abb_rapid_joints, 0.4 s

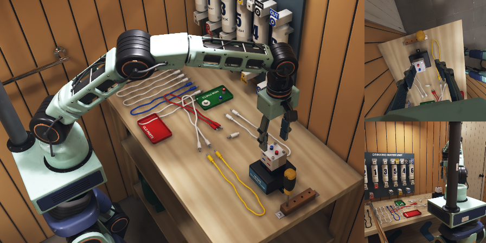R joints 42 45 18 62 -12 75 -116, 553 -329 1107, 0 1 -100, -100 0 0, 62. Torso joints 444. Base. Camera -32 -965 2037, 31 64 -70, 86 -50 -9
MoveAbsJ [41.8,45.0,17.7,62.5,-12.4,74.7,-115.5], vmax, fine, tool0;
g_MoveTo 62.3;
Set_torso [443.7];
Set_base [0.0,0.0,0.0];

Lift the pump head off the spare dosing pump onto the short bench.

Set_base [-0.2,12.4,0.0];
